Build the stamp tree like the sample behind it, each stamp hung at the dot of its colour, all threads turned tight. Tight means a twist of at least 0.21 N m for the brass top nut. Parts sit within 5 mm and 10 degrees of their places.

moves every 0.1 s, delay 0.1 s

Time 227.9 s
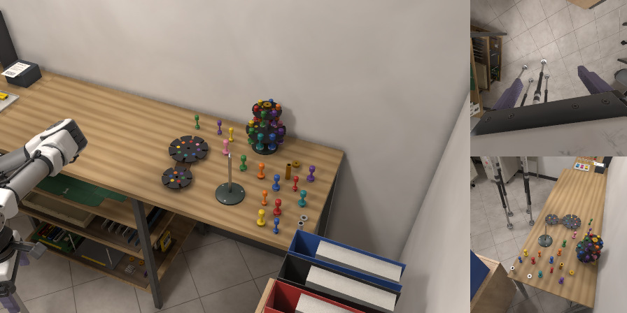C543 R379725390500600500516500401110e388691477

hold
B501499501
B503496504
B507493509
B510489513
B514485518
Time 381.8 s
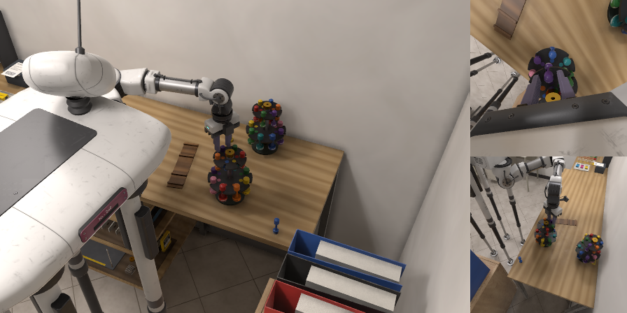C543 R488758548500600501580500560034e398703559

R499486522
R499494538499501499500e495501499
R499501551
R500508557
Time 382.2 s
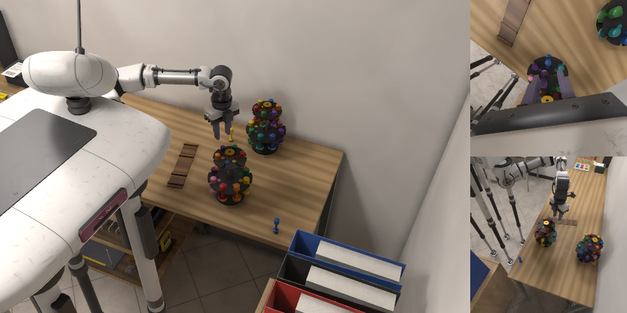C543 R487754562501600500580500559034e397703558

R502515558
R505523555e512515507
R507529553e515516507
R509535549e520519508
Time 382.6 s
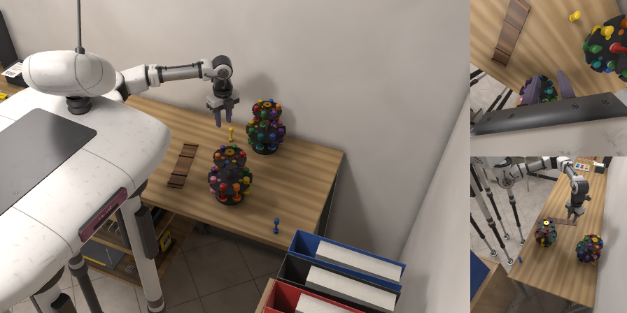C543 R489762585501600499580500559034e402710561

R510539547e523522508
R511540546e525522507
R510538546
R509534542502499500500
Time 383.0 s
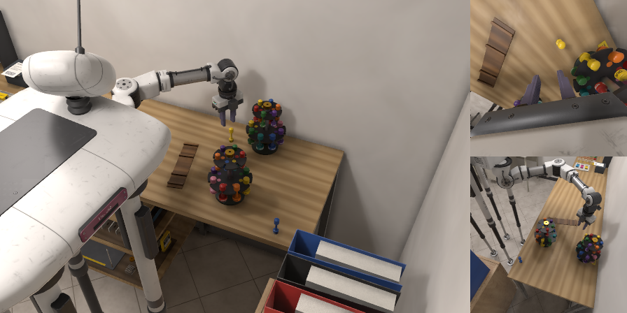C543 R492778604500600499580500559034e411719564

R507528534
R505517520
hold
hold
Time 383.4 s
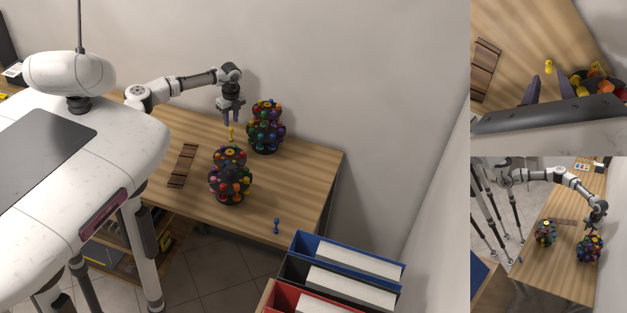C543 R494786613500600500580500560034e418724565

hold
hold
R501511500
R500522500
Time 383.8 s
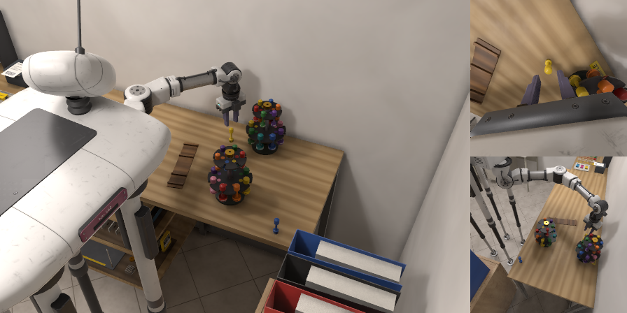C543 R494787613500600501580499560034e418725565

R500525500e503508501
R500519500500500501475e502506500
R501511500e502503500
R500506499500500500500e500503500
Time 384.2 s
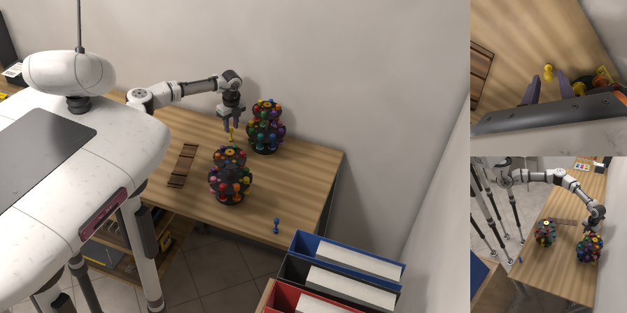C543 R494795613499600501580500560034e419728565

R500502500
hold
hold
hold
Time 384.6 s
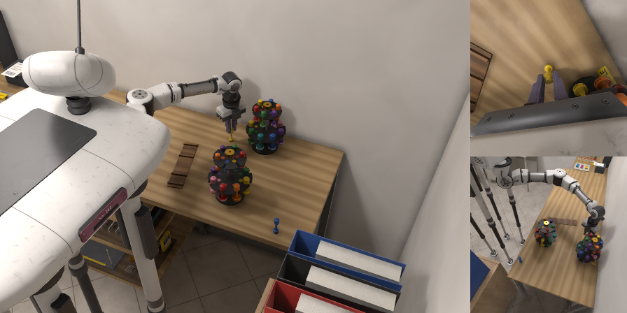C543 R494796613500600501580500560017e419728565

hold
hold
R500487494499499499500
R500474485498499498500
R500465469496498497500
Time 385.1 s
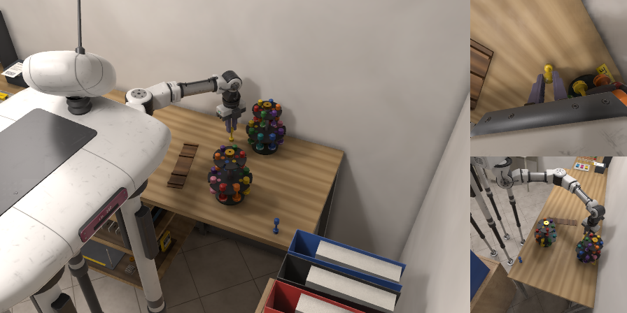C543 R494791611501600500579499561017e416726565

R502465454494496496500e477486498
R506467446494496496500e478485497
R511469443495497497500e485485497
R516472443e496485498
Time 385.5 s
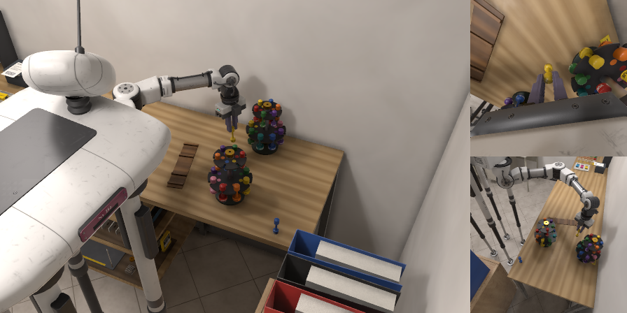C543 R496778593506600494577499564017e409721564

R521473444
R526476445500500501500
R529478446501501501500
R529480446501501501500e528483499
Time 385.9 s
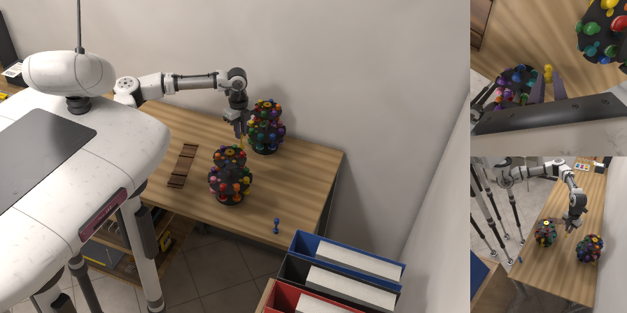C543 R505768570506600493576500565017e411715564

R528481445501501501500e530480497
R523482443501501501500
R515485442
R499489444501502501500
